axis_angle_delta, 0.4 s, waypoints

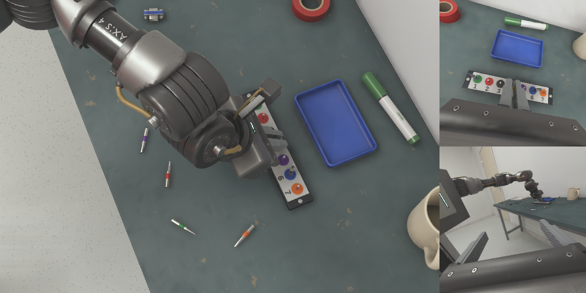R 481 -91 148, -20 98 -7, 98 20 2, 110. L 623 587 34, 44 44 -78, 71 -70 0, 6. Camera 655 186 1012, -10 34 -93, 93 37 3

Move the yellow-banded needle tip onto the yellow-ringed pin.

right position: 0.0 0.0 0.0
left position: 0.0 -0.1 -0.3; gripper: 1.6
